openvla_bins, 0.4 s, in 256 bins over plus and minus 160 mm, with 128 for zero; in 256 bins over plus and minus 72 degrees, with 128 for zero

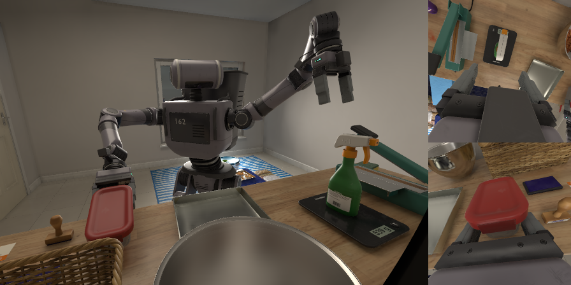R -271 176 548, 33 64 -69, -93 11 -35, 79. L 340 -122 560, 15 99 -2, -89 13 -43, 93. Camera 358, -2 -97 -25

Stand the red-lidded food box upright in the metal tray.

128 111 124 128 128 128 198 128 128 128 128 128 128 253
